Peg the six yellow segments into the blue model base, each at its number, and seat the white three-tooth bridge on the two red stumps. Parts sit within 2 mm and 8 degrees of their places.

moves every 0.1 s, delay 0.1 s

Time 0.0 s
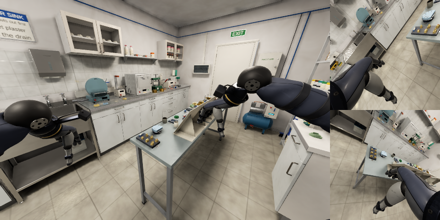C521 R546557348500600500457500590096t515488623i521606624m504606625r487607622l472604602e620541290 L412576334500600500543500410096t515512623i521394624m504394625r487393622l472396602e380562252 E475521

hold
Lm500502500
Li498500500m500519499r500511501l500502501
Li496500500m500544485r500542494l502524507
Li495500500m501554462r502563467l506554496
Lm502539457r503549448l507560468
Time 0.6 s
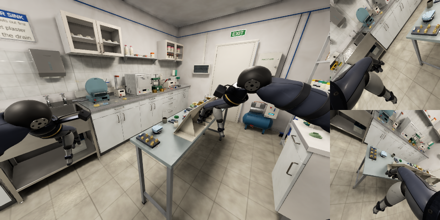C521 R546557348500600500457500590096t515488623i521606624m504606625r487607622l472604602e620541290 L412576334500600500543500410085t515512623i518395624m504430616r487425619l473412608e380562252 E475521

Li498500500m502516470r502521458l505537455
Lm501504488l501510466
Lm500501494
Lt500499500i500501500m500500496r500499495l500499494
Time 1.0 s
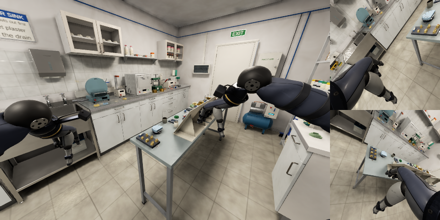C521 R546557348500600500457500590096t515488623i521606624m504606625r487607622l472604602e620541290 L412576334500600500543500410072t515512623i515395624m506456578r490460570l478462564e380562252 E475521

L500502497500502500500t500491501i500509501
L499506492500506500500t500486501i500512501
L497512483500513500500t500485501i500515501
L496517474500519500500t500487500i500514500
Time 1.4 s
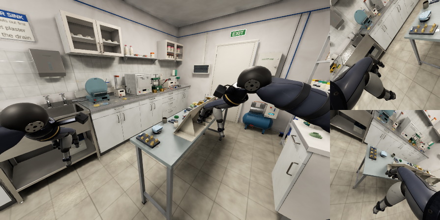C521 R546557349500600500457500590096t515488623i521606624m504606625r487607622l472604602e620541289 L411578330500600500534500406052t515499624i515408625m506456575r490459566l478461560e377565247 E475521

L494523465500525500500t500487500i500513500
L494528459500531499500t500487500i500512500
L493531455500535499500t500488500i500512500
L493533452500536500500t500490500i500512500
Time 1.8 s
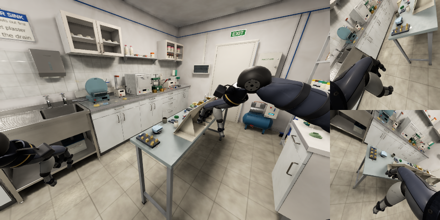C521 R546557349500600500457500590096t515488623i521606624m504606625r487607622l472604602e621541290 L409588316500600500498500400030t515485624i515423625m506456575r490459566l478461560e370572233 E475521

L493534451500537500500t500491500i500505500
L494533452499537499500t500493500i500504500
L494531456499534499500t500497500i500503500
L494528460500531499500i500502500
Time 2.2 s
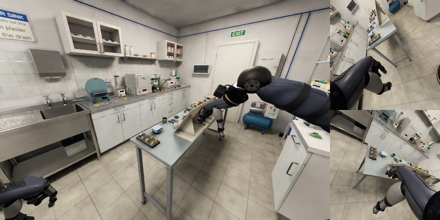C521 R546557349500600500457500590096t515488623i521606624m504606625r487607622l472604602e621541290 L407602296499600500447500415016t515474625i516431625m506456575r490459566l478461560e366577208 E475521

L495523467500526499500t500495499i500507499m500500498r500500499l500499499
L496518474499520500500t500498499i500502499m500500499r500501500
L497512484499513500500t500494499i500506499m500500499r500500499
L499506493t499502501i499497501m500500501r500500501l501500501
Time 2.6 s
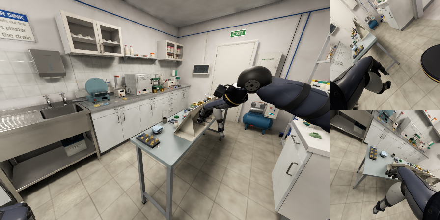C521 R546557349500600500457500590096t515488623i521606624m504606625r487607622l472604602e621541290 L405611283500600501422500438010t515471624i516436625m506456573r490460566l478461559e367577195 E475521

R500500500 L500502498499502500500i499497501
L500500499
Lt500501500
hold
hold
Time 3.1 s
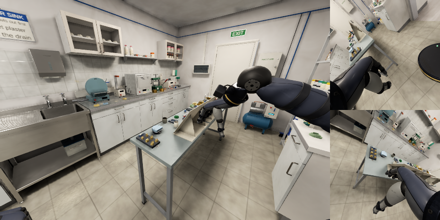C521 R546557348500600500457500590096t515488623i521606624m504606625r487607622l472604602e621541290 L405612282500600500419500441013t515473625i515434625m506456574r490460567l479461560e367577194 E475521

B503500504
B512500514
B525501528
B537501542
R495502506 L496503504 B548502553
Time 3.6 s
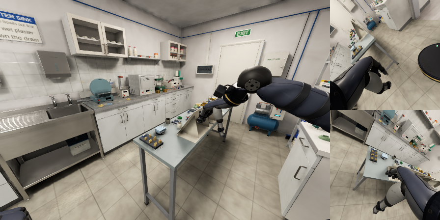C521 R546556349500600501457499590096t515488623i521606624m504606625r487607622l472604602e619542291 L404612282499600500420500441013t515473625i515434625m506456574r490460567l479461560e366577196 E475521

R495501504 L497502502 B556503563
B561504570
B564504572
B565504572
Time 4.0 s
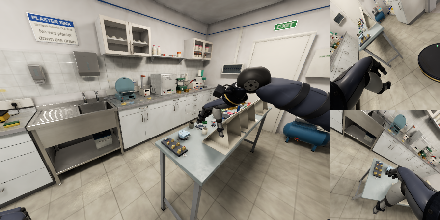C521 R545557349500600500457500590096t515488623i521606624m504606625r487607622l472604602e620541289 L404612281500600500420500441013t515473625i515434625m506456574r490460567l479461560e367576194 E475521

B563504571
B559504567
B552503558
B543502547
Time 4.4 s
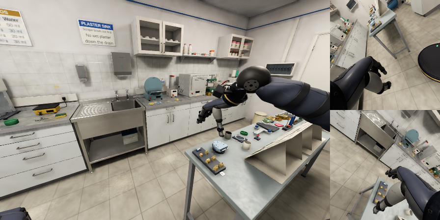C522 R546557348500600500457500590096t515488623i521606624m504606625r487607622l472604602e620540289 L405612281500600500420500441013t515473625i515434625m506456574r490460567l479461560e367576193 E475521

B532502535
R503499496 B520501522
B509501507
R504499496 L503498498 B508501492
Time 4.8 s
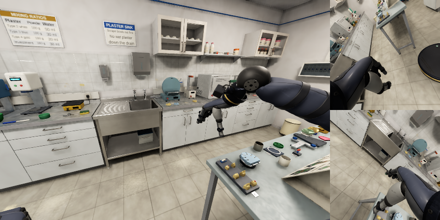C522 R546557348500600500457500590096t515488623i521606624m504606625r487607622l472604602e621540289 L405612281500600499420500441013t515473625i515434625m506456574r490460567l479461560e368576193 E475521

R504499497 B518500479
B531500465
R498503507 L498503507 B542499453
R498503507 B552498442
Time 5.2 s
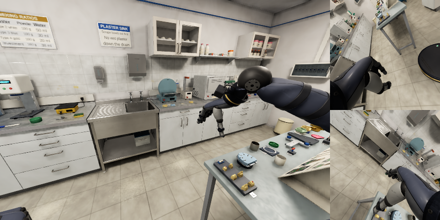C521 R546556349500600501457499590096t515488623i521606624m504606625r487607622l472604602e620542291 L405612282500600500420500441013t515473625i515434625m506456574r490460567l479461560e365577201 E475521

B559497434
R503500500 L502499501 B563496429
B565496427
B565496428
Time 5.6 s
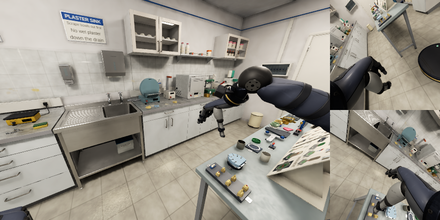C521 R546557348500600500457500590096t515488623i521606624m504606625r487607622l472604602e621542290 L405612282500600500420500441013t515473625i515434625m506456574r490460567l479461560e367577195 E475521

B561496432
B555496438
B547497449
L502498497 B537498461
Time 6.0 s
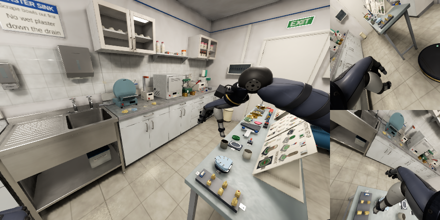C522 R547557348500600500457500590096t515488623i521606624m504606625r487607622l472604602e621542289 L405612282500600499419500441013t515473625i515434625m506456574r490460567l479461560e368577194 E475521

B525498473
R499498497 L500499496 B513499487
R499498497 L500499496 B504499496
L500499496 B501499494
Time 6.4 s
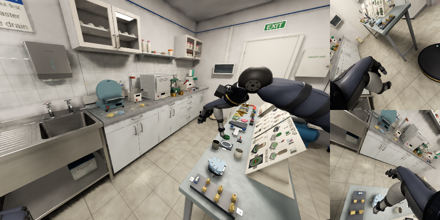C522 R546557348500600500457500590096t515488623i521606624m504606625r487607622l472604602e621541288 L405612281500600499419499441013t515473625i515434625m506456574r490460567l479461560e367577193 E475521

B502499484
B504499475
R501502503 B505499467
L501500502 B507499460
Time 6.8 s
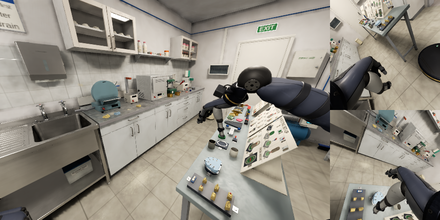C521 R546557349500600500457500590096t515488623i521606624m504606625r487607622l472604602e621541290 L405612282500600500420500441013t515473625i515434625m506456574r490460567l479461560e367577195 E475521

R501500499 B508499453
B509499447
R501500500 B510499442
B511498436
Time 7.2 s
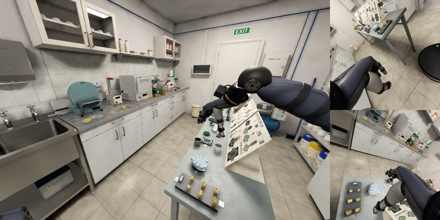C521 R546557349500600500457500590096t515488623i521606624m504606625r487607622l472604602e622542288 L405612282500600500420500441013t515473625i515434625m506456574r490460567l479461560e366577198 E475521

B511498431
R501500500 L501500501 B512498427
B513498424
B513498421
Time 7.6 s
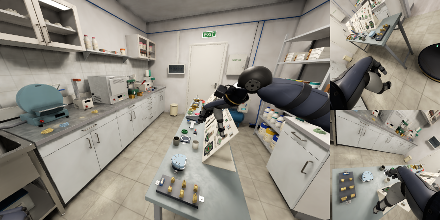C521 R546557348500600500457500590096t515488623i521606624m504606625r487607622l472604602e621542290 L405612282500600500420500441013t515473625i515434625m506456574r490460567l479461560e367577194 E475521

R500500500 B513498420
B514498418
B514498417
B514498417
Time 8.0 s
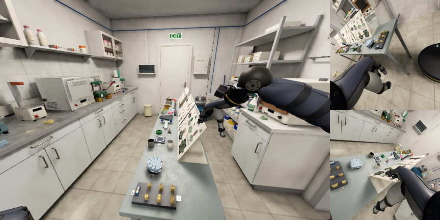C521 R547557348500600500457500590096t515488623i521606624m504606625r487607622l472604602e621542290 L405612282500600500420500441013t515473625i515434625m506456574r490460567l479461560e367577195 E475521

B513498418
B513498420
B512498422
B512498425
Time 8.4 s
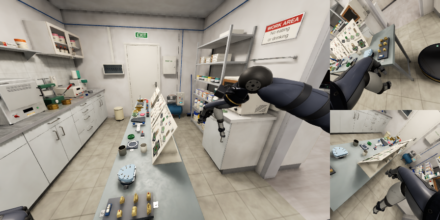C521 R547557348500600500457500590096t515488623i521606624m504606625r487607622l472604602e621542290 L405612282500600500420500441013t515473625i515434625m506456574r490460567l479461560e367577195 E475521

B511498429
B511498434
B510498439
B509498445
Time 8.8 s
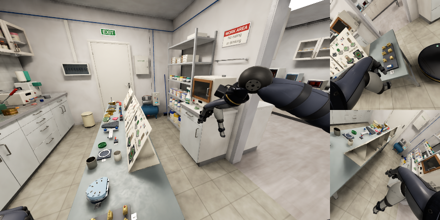C521 R546557348500600500457500590096t515488623i521606624m504606625r487607622l472604602e621542290 L405612282500600500420500441013t515473625i515434625m506456574r490460567l479461560e367577195 E475521

B507498451
B506498457
B505498463
R499500500 L499500499 B504498470
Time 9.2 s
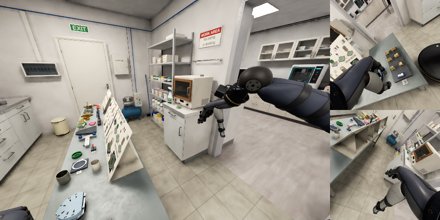C521 R546557348500600500457500590096t515488623i521606624m504606625r487607622l472604602e621542290 L405612282500600500420500441013t515473625i515434625m506456574r490460567l479461560e367577195 E475521

L499500499 B503498478
B502498486
R499499499 L499500498
hold
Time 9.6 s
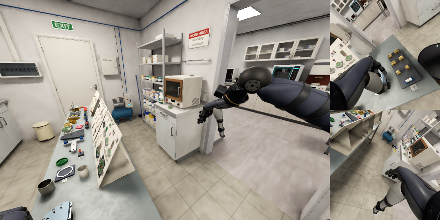C521 R546557348500600500457500590096t515488623i521606624m504606625r487607622l472604602e621542290 L405612282500600500420500441013t515473625i515434625m506456574r490460567l479461560e367577194 E475521

L500499499
hold
hold
hold
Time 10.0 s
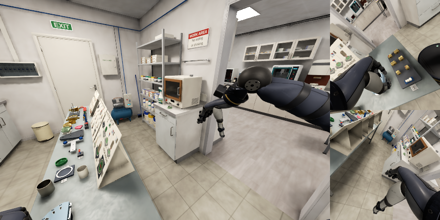C521 R546557348500600500457500590096t515488623i521606624m504606625r487607622l472604602e621541290 L405612282500600500420500441013t515473625i515434625m506456574r490460567l479461560e367577194 E475521

hold
hold
B500500500 E503503
E522520
E552549
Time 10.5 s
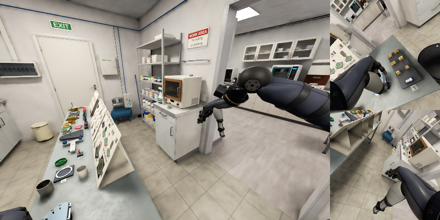C522 R546557348500600500457500590096t515488623i521606624m504606625r487607622l472604602e621541289 L405612282500600500419500441013t515473625i515434625m506456574r490460567l479461560e367577194 E475521

E583578
E601595
E598592
E574569
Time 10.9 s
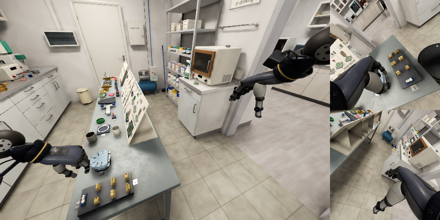C537 R580550331500600500485500599096t515488623i521606624m504606625r487607622l472604602e634535254 L425606308500600500406500466013t515473625i515434625m506456574r490460567l479461560e364570235 E491536

hold
hold
hold
hold
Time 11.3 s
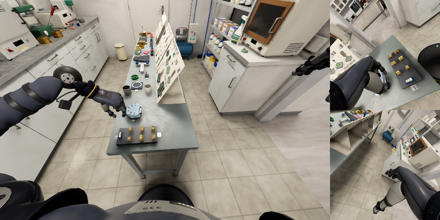C550 R604545310500600500511500599096t515488623i521606624m504606625r487607622l472604602e636529221 L448600327500600500400500492013t515473625i515434625m506456574r490460567l479461560e370565273 E506550

hold
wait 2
L512508492
L526516482500501500500
L538524474
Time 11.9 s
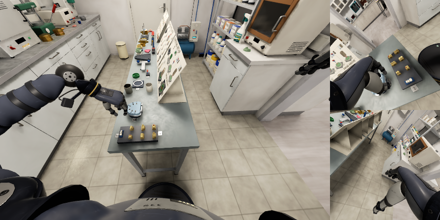C551 R604545310500600500511500599096t515488623i521606624m504606625r487607622l472604602e636529220 L451601327500600500400500492013t515473625i515434625m506456574r490460567l479461560e371565274 E506550

L543527471500501500500
L540525473500502499500
L532519478
L520512486
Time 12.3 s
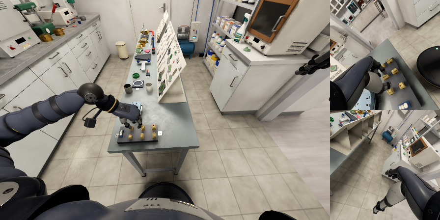C551 R604545310500600500511500599096t515488623i521606624m504606625r487607622l472604602e636529220 L467612315500600500400500495013t515473625i515434625m506456574r490460567l479461560e375572278 E506550

L509506493
L503502498
hold
hold
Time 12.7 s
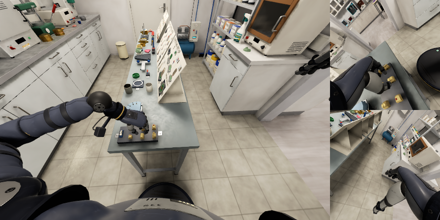C551 R604545310500600500511500599096t515488623i521606624m504606625r487607622l472604602e636529220 L473615311500600500400500495013t515473625i515434625m506456574r490460567l479461560e377576280 E506550

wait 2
L500504500
L500508500
L500511500
L500513500
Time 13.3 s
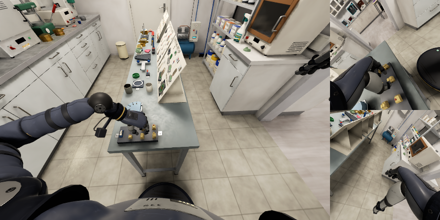C551 R604545310500600500511500599096t515488623i521606624m504606625r487607622l472604602e636529220 L473617311500600500400500495013t515473625i515434625m506456574r490460567l479461560e377576280 E506550

L500513500
L500511500t500495500i500505500
L500507500t500494500
L500504500i500506500
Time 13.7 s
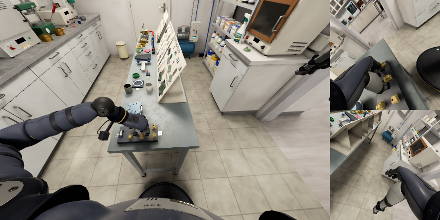C551 R604545310500600500511500599096t515488623i521606624m504606625r487607622l472604602e636529220 L473622311500600500400500495011t515472625i515435626m506456574r490460567l479461560e377578279 E506550

L500503500i501506500
Lt501497499i501503499r500500499
Lt501492498i501507498m500500498r500500498l500500498
Lt501488496i501510496m500500497r500500497
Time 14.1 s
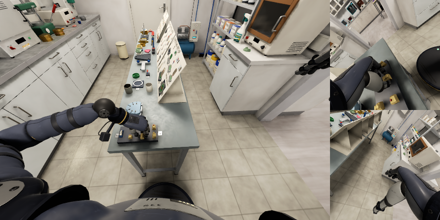C551 R604545310500600500511500599096t515488623i521606624m504606625r487607622l472604602e636529220 L473624311500600500400500495006t515469625i516439626m506456574r490460566l479461560e377578279 E506550

Lt501488496i501511496m500500497r500500497l501500497
L500499500t501487496i502512496m500500497r500500497
L500493500m500500497r500500497l501500498
L500485500t501488497m500500497r500500497l500500498
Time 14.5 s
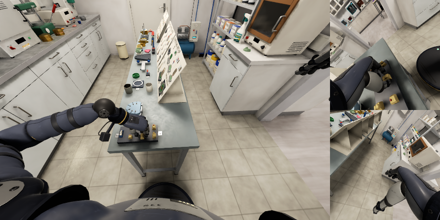C551 R604545310500600500511500599096t515488623i521606624m504606625r487607622l472604602e636529220 L473624311500600500400500495005t515467624i515440625m506456571r490460563l479461557e377578279 E506550

L500478500m500500497r500500497l500500498
L499474502500503501500
L496473513500511501500m500500497r500499497l500499498
L493474527500521500500
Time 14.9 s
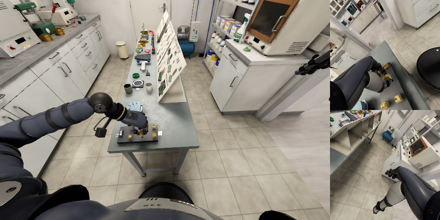C551 R604545310500600500511500599096t515488623i521606624m504606625r487607622l472604602e636529220 L473615312500600500400500497005t515467624i516440625m507456567r490460560l479460554e377576281 E506550

L489480541500533500500m500500497r500499498l500499498
L485486551500542500500
L484493556500548500500m500499498r500499499l500499499e546498549
L484498556500549500500e551490549
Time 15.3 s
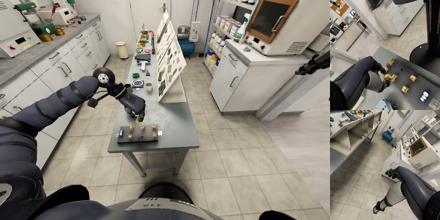C551 R604545310500600500511500599096t515488623i521606624m504606625r487607622l472604602e636529220 L468606328500600501408500540005t515467624i516440625m507456564r490459557l478459552e387576294 E506550

L486501553500546501500e551475546
L487502548500542501500r499499499e548465539
L488504540501535501500e543467530
L489507532501527501500e537474521
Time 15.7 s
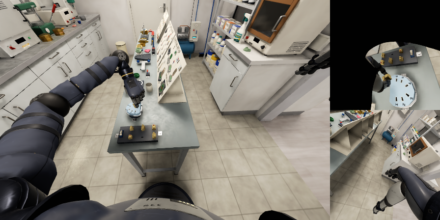C551 R604545310500600500511500599096t515488623i521606624m504606625r487607622l472604602e636529220 L462606350501600499454501589005t515467624i516440625m507455563r490458557l478458551e408567312 E506550

L492508523501519502500e529478514
L494506515501512502500e521484510
L497504508501507501500e510490503
L498502503e504494502
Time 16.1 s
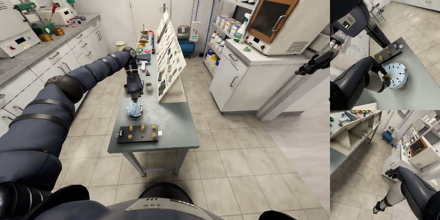C551 R604545310500600500511500599096t515488623i521606624m504606625r487607622l472604602e636529220 L459609360501600499482501598005t515467624i516440625m507455563r490458556l478458551e421558319 E506550

hold
L499500500501500501500
hold
L500500500
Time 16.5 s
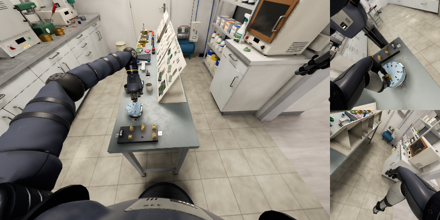C551 R604545310500600500511500599096t515488623i521606624m504606625r487607622l472604602e636529220 L459609361500600500485500599005t515467624i516440625m507455563r490458556l478458551e422557319 E506550

hold
hold
L500501500
L500503499500499500500
L501504499e500497501
